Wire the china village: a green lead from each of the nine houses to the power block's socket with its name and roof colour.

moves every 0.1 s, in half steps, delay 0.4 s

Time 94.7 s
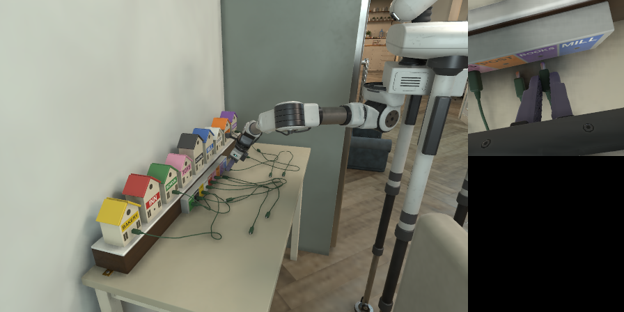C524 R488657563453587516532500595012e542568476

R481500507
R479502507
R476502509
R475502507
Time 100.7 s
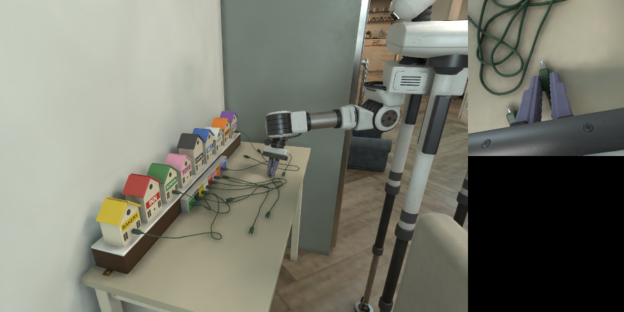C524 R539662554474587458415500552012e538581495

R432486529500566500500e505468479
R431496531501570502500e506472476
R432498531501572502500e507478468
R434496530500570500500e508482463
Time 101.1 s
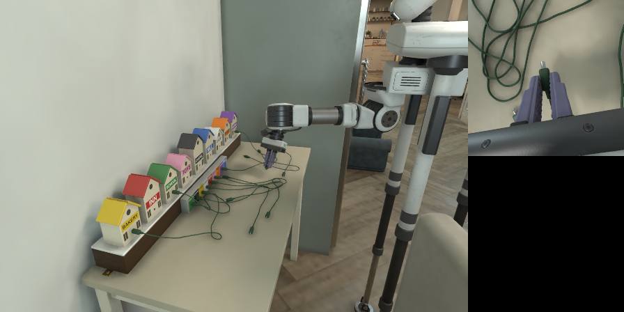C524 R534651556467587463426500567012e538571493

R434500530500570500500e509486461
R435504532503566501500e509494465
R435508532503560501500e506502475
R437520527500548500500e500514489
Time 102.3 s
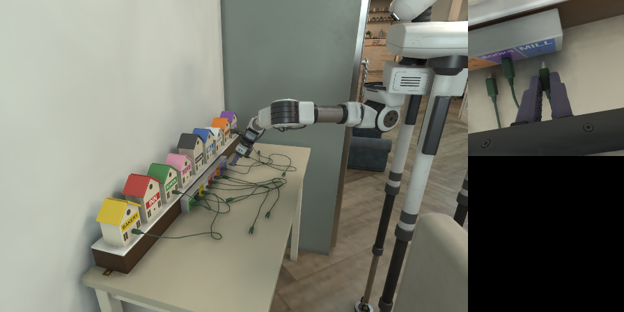C524 R494656573453587516532500595012e540568484

R487500505
R485500505
R487500505
R489500504
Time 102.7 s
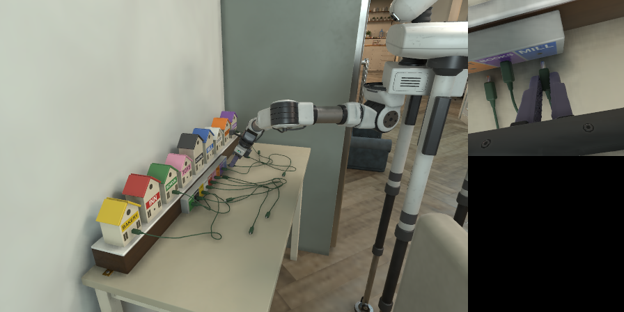C524 R494657574453587516532500595012e540569484

R487500505
R481500507
R477500508
R479502507
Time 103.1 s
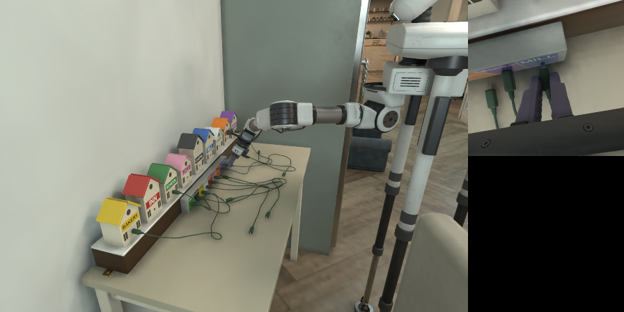C524 R491657574454587515532500595012e540570485

R479502507
R482502509
hold
hold
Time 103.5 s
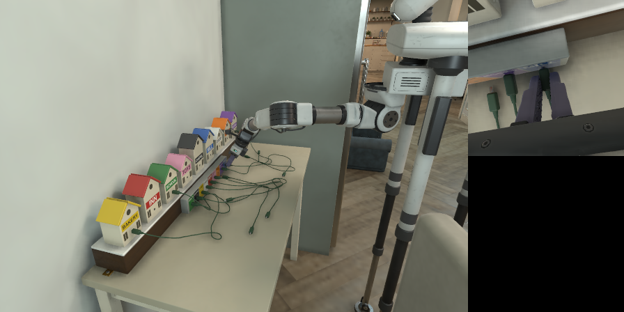C524 R489657575454588515532501595012e539570486

R493502505
R501502502e502494493
R503502501
hold
hold
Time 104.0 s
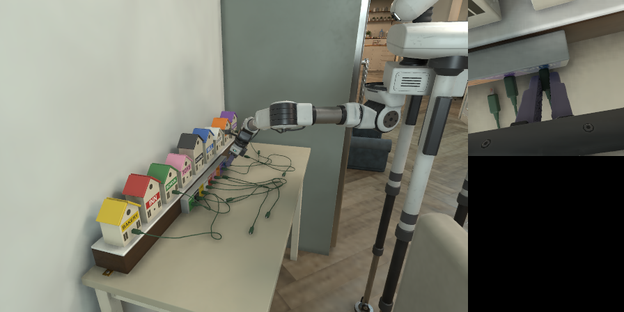C524 R489657575454588515532501595012e539570487

R503500501502500499516
hold
hold
hold
R500500500
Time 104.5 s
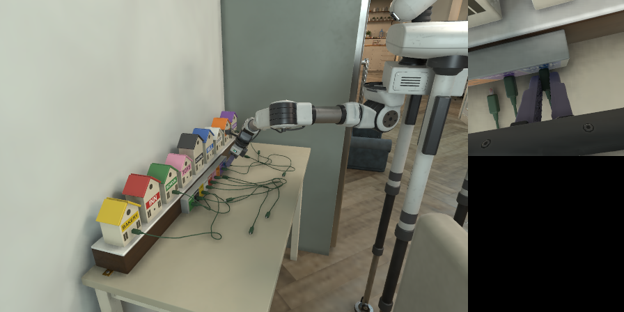C524 R489657575453587515532501595012e539570486

hold
R506488494
R521468486500502500500
R526458465501502504500
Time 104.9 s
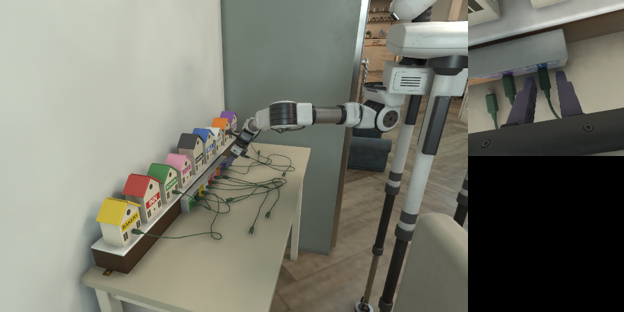C524 R490657575453587516532500595028e539570486

R521464435503502508500e524462430
R505480413504502511500e531474415
R490504406505502513500e535496409
R482526426503502509500e525516438
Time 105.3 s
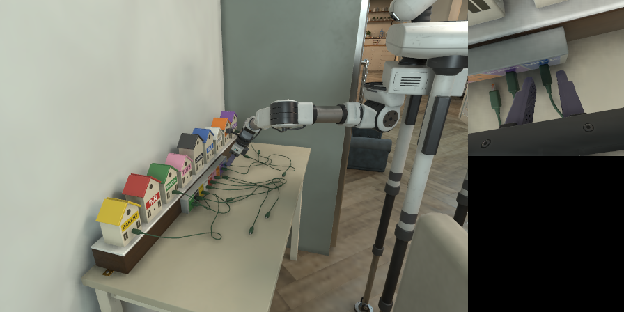C524 R491654574453587516532500595028e540568483

R483540464502502506500e508526476
R487534492e497524499
R494516500e497514503
hold
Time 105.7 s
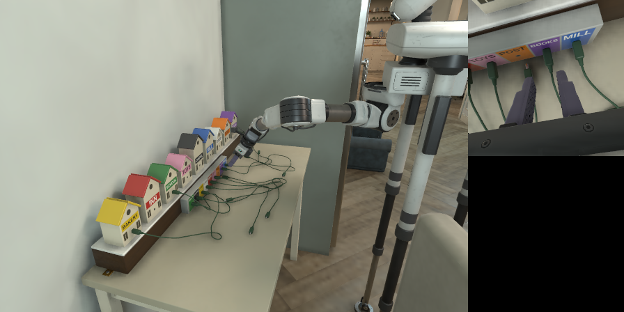C524 R492650554446582520534500594028e547564463

hold
hold
R490514501499498498495
R482526502497496499500
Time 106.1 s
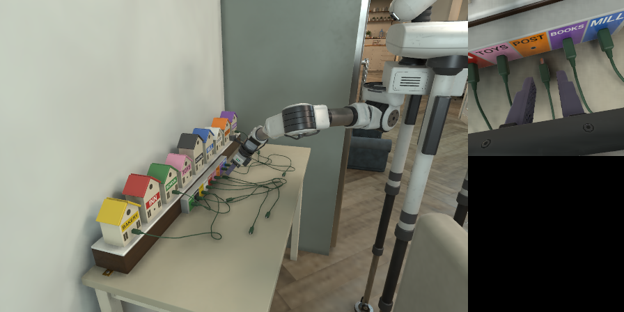C524 R490656552445581521535499594028e547568463

R484530504498496501500
R490526501
R496514501
R498504501
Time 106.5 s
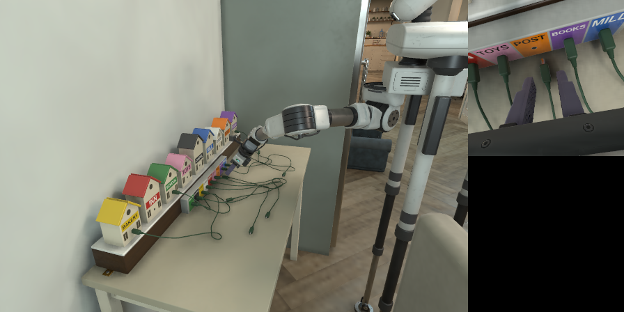C524 R489657552445581520534500594028e546570465

hold
R500500500500500500477
hold
hold
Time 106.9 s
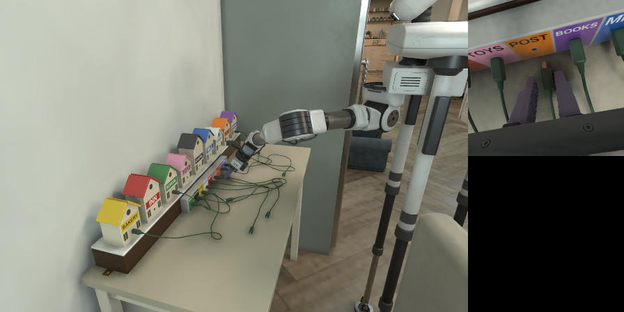C524 R487662553444581519533500595023e545573466

hold
hold
hold
hold
hold
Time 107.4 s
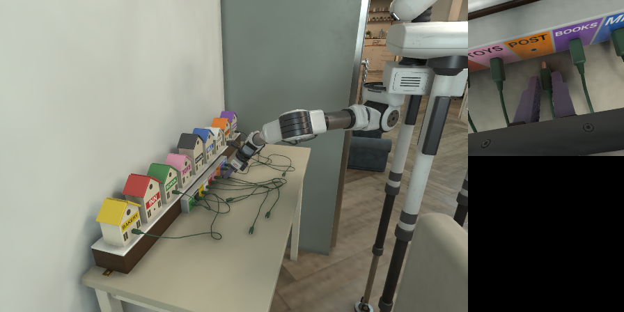C524 R487662553444581519533500595012e545573466

R501472502502500499500e502476499
R503444508e504458499
R507428525e501452508
R512428547e494456530
R518430574e487458552
R522434592e482470564
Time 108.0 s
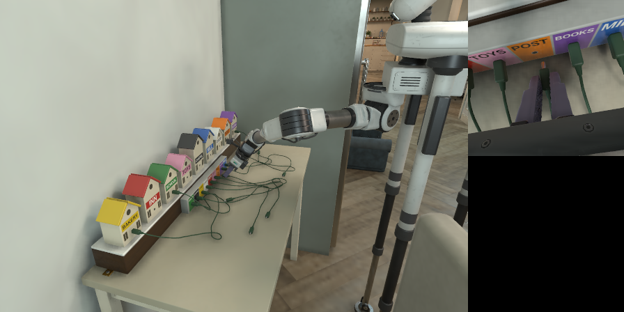C524 R487656554445581520533500595012e546568465

R521442599e481478573
R516452598e482484581
R501474587e485496576
R486496569
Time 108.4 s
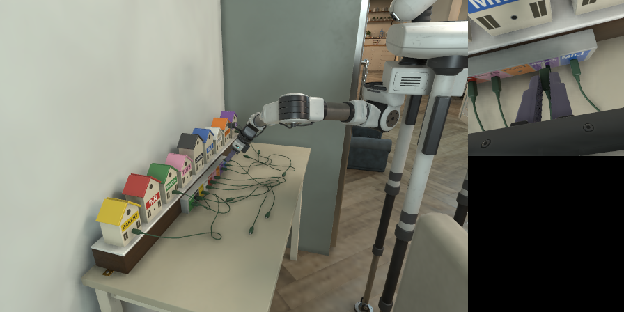C524 R490640568445581519532500595012e543560475

R475516543
R471524521
R481518507
R494506502
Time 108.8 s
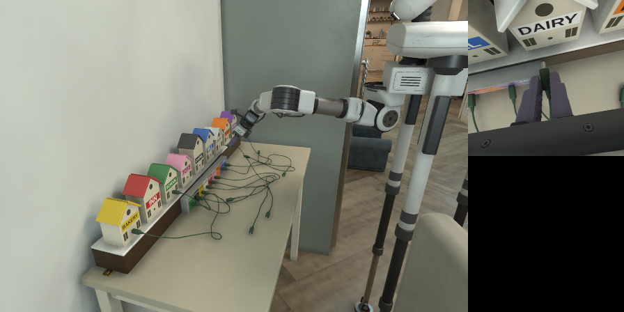C524 R492634585445581519532500595012e541558488

hold
R500500500
R498500501
R491500503
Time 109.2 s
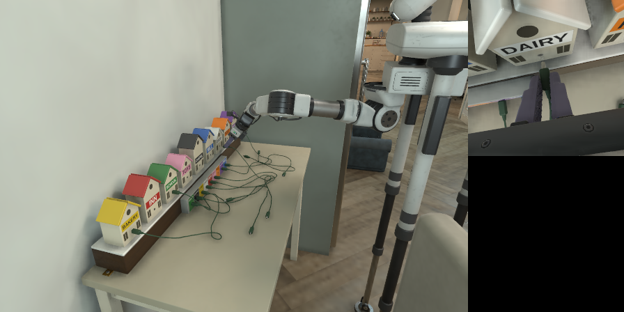C524 R487638590445581519532500595012e539562494

R482500504
R482500504
R487498505
R485498505
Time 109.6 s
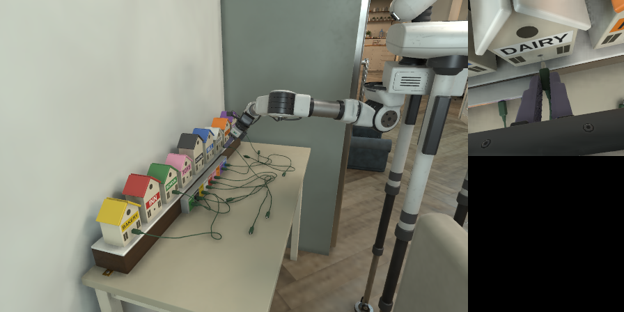C524 R487638590445581519533500595012e539563495

R481500507e500498511
R482502509
R482502509
R481502507
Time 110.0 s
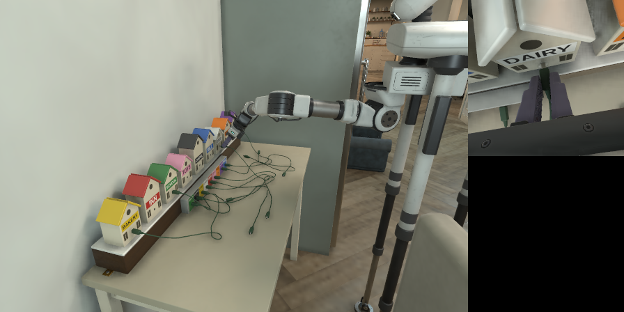C524 R484638590445581519532500595012e539564496

R476502509
hold
hold
R489502506
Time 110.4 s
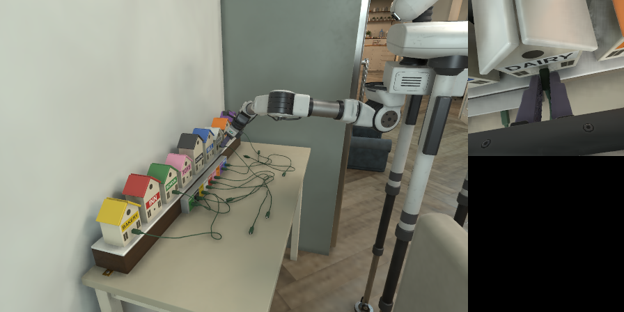C524 R483638591446582518532500595012e539563497

R501502502
R503502501
hold
hold
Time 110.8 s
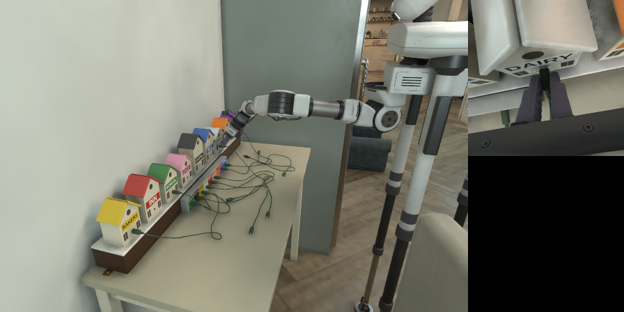C524 R483638591446582518532500595012e539564497

R501502502500500500516
hold
hold
hold
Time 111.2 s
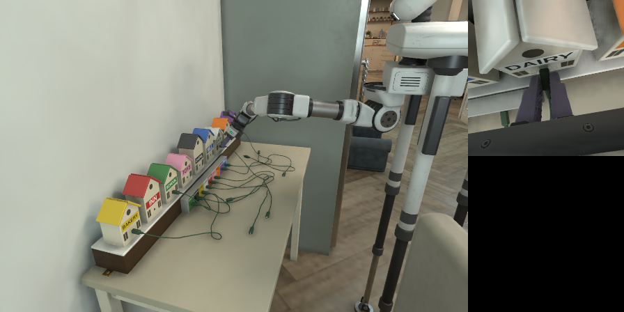C524 R483638591444581519532500595012e539564497

hold
hold
R508490497
R521472494500502500500e505474485
R542470500499506498500e507470483
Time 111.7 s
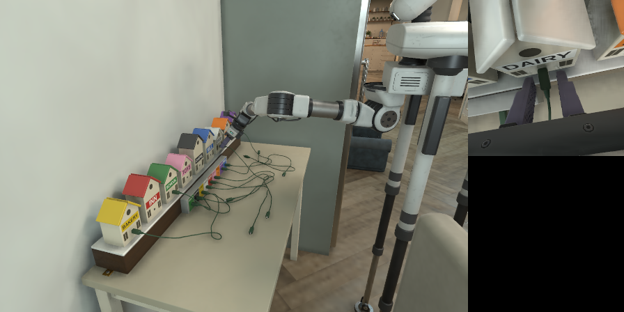C524 R483638591444581519532500595028e539564497

R563486516499514496500e504480494
R575512532498522494500e501496502
R582536545497528492500e497512514
R584550551495530493500e494526524
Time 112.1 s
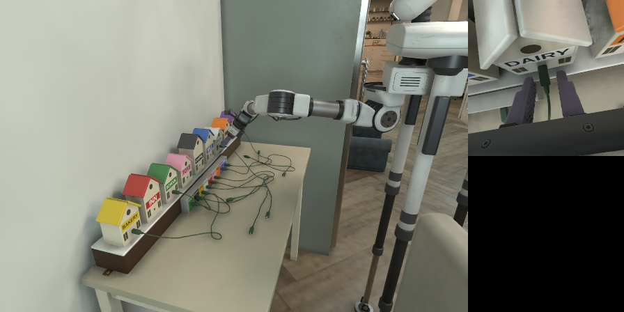C524 R486634590445581520534500594028e539560494

R580556552495530493500e493530534
R569558550495528493500e495528538
R553558542496522495500e496530536
R532554531499514496500e497532527
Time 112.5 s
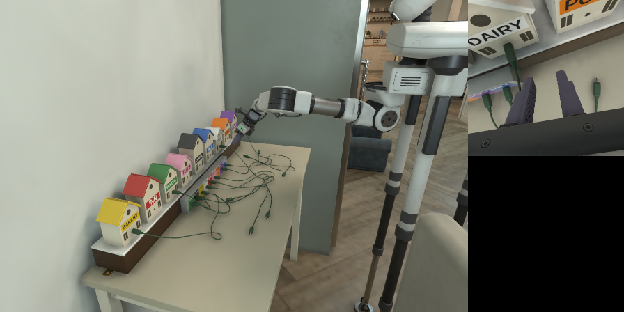C524 R503638598452584527549500587028e539562497

R511544519499508498500
R500528511
R498512505
R498502501
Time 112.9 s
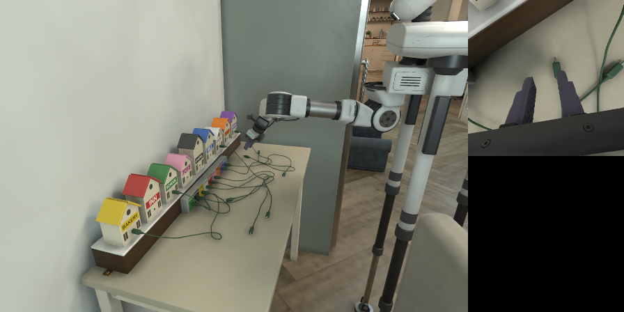C524 R516651608462586533565500576028e538568505

hold
hold
R491512503500498500495
R484524508
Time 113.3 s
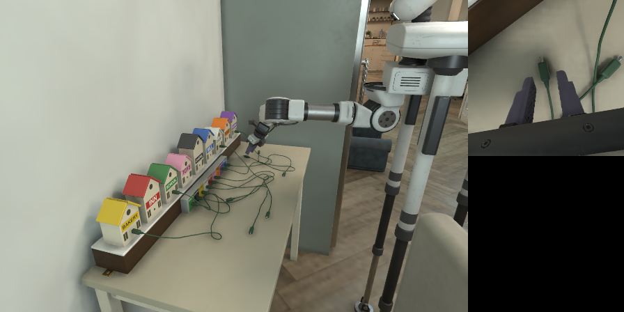C524 R517656610463587533566500575028e538571507

R486530507
R491526505
R496516501
hold
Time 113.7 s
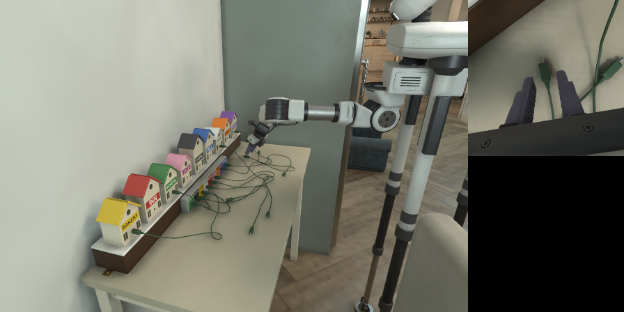C524 R516657610462587533566500575028e538572507

hold
R500498500500500500477
hold
R500500500
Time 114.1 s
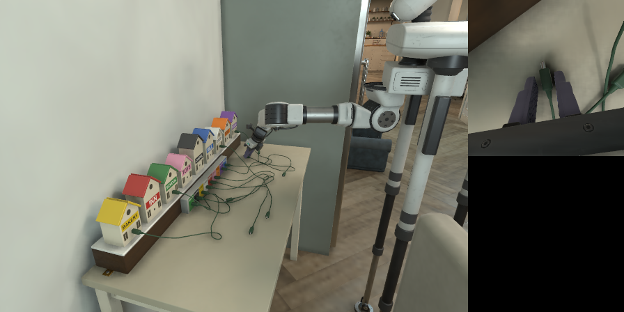C524 R514662611462587533566500575023e538576509

hold
hold
hold
R500476500500498500500e501476502
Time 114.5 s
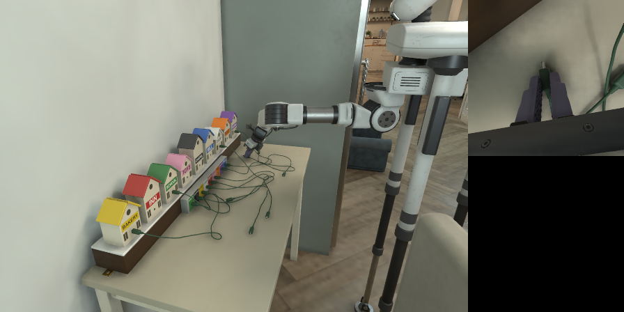C524 R514662611462587533566500575012e538576509

R498452501
R493434505500490500500
R485428505500480500500
R472426512500466500500e506462530
R459430517500456500500e509466548
R452448519500460500500e509480548
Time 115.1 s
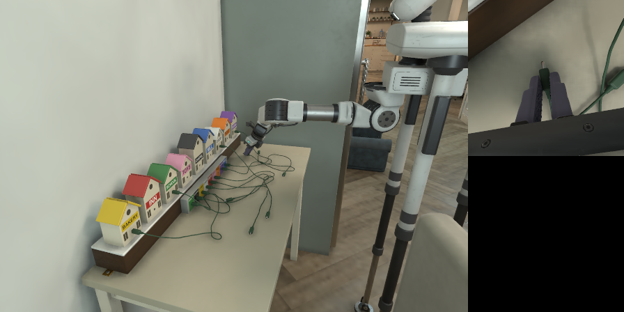C524 R513655611462587532564500577012e538570508

R449472518500470500500e507496544
R452492515500484500500
R462502514
R479504507
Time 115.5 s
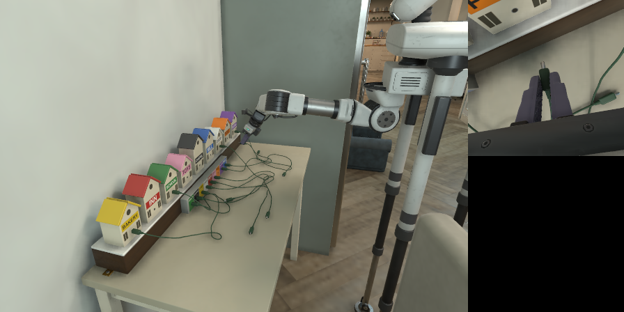C524 R506640614455587521542500591012e540564516

hold
hold
hold
R490498501
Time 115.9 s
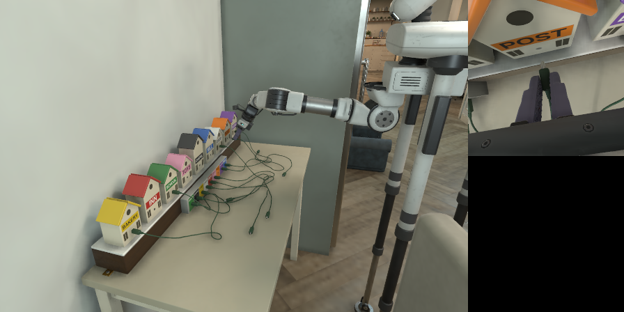C524 R497638617453587516532500595012e540566521

R481498505
R482500504
R487500505
R487498505
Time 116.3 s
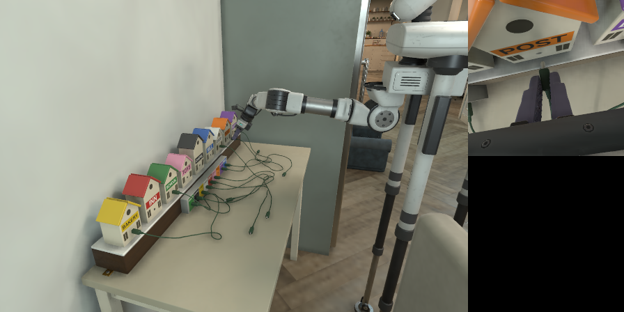C524 R497638617453587516533500595012e540566521

R483500506
R483502506501500502500
R481502507
R479502507
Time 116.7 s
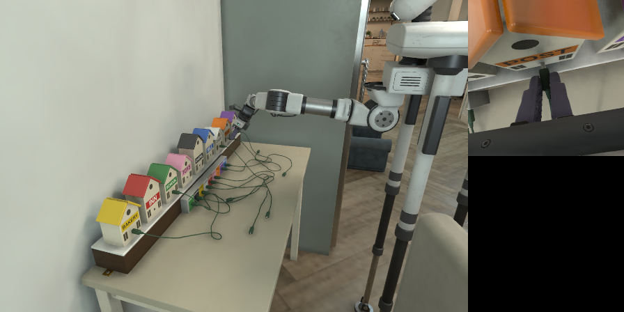C524 R494638618453587516532500595012e540567523

R477502508
hold
R477502508
Re501498504
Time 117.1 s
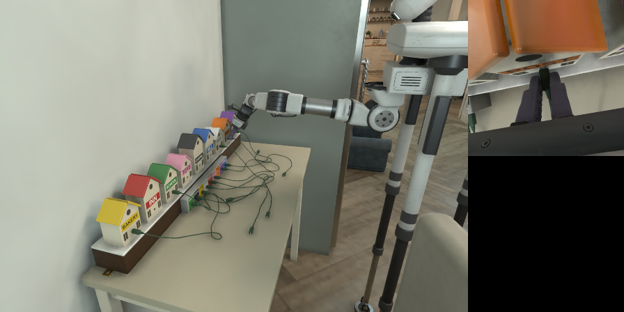C524 R492638619454587515532501595012e541568524

hold
hold
R489502504
R498502501
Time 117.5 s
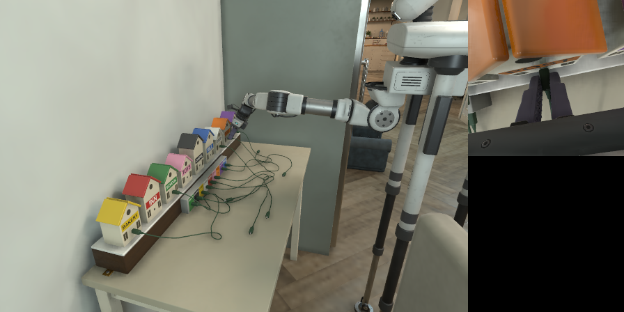C524 R492638619455588515532501595012e541568525

R500502500
hold
hold
hold
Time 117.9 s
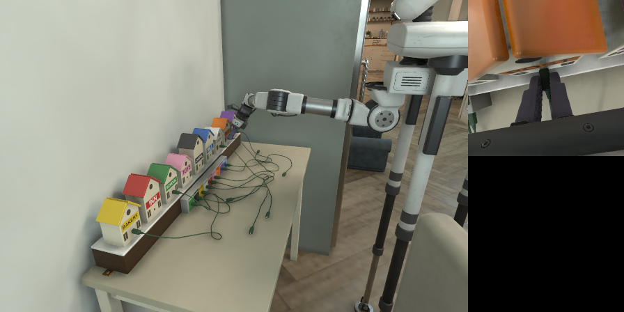C524 R492638619454588515532501595012e541568525

R503500501
hold
hold
R504500499500500500516
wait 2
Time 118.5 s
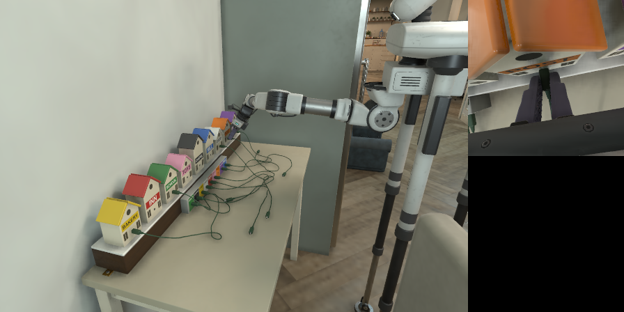C524 R492638619452586516532500595012e540567524

hold
R502500499
hold
R508490499
R525470493500504500500e500470483
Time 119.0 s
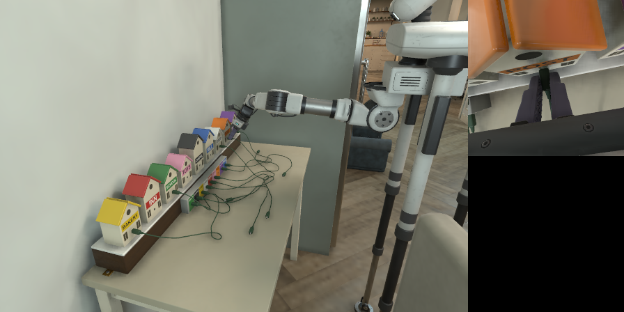C524 R492638619452586516532500595017e540567523

R540464494500520500500
R550478497500540500500
R553502504499556498500
R550520510500566500500e493510456
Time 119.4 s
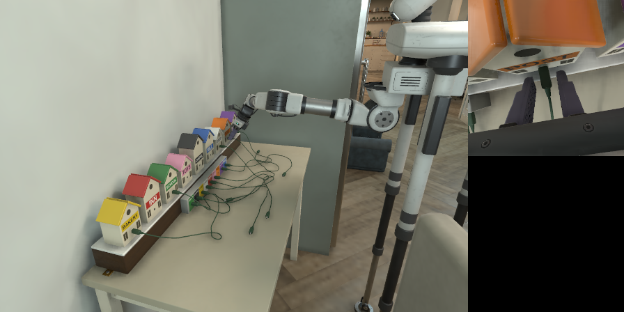C524 R494636618453586516533500595028e540565522

R547528513500568500500
R546528511500568500500
R548530510500568500500
R548530508500570500500e496534478
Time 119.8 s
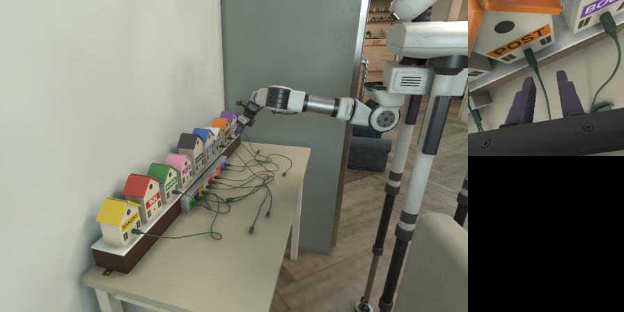C524 R505633618461587531562500579028e539564512

R550530508500570500500
R549532506500570500500
R548538508500566500500
R545544512500562500500e502552518
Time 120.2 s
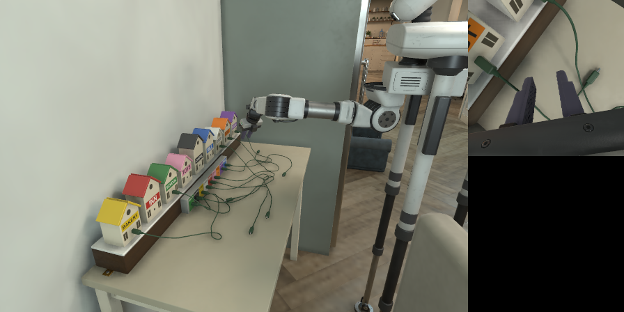C524 R514639620478587545590500544028e538569507

R537548514501548502500
R522546515501526502500
R510534511500510500500
R501516504
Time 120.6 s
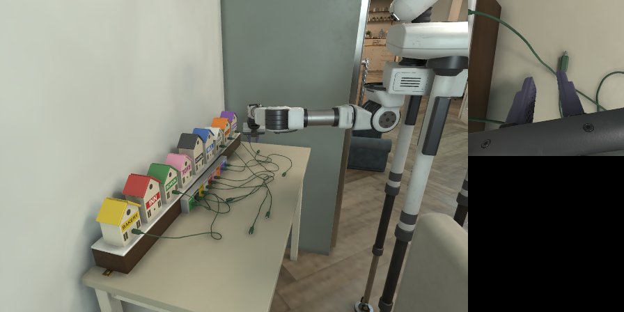C524 R526647622506587550599500488028e538582507

hold
hold
R503512509498504501495
R504524518498510501500
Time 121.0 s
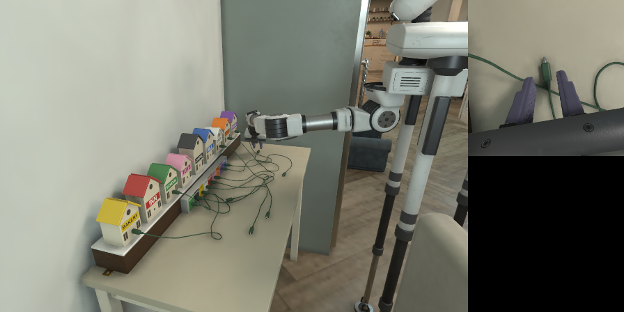C524 R530656625515586548596500471028e539588510

R505530515500508500500
R503526509
R501514504e501500508
Re499496504
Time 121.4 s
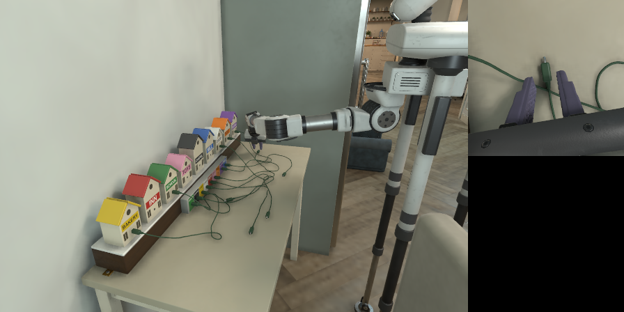C524 R531657626516587547595500468028e539590513

R498500501
R500500500500500500477
R500500500
hold
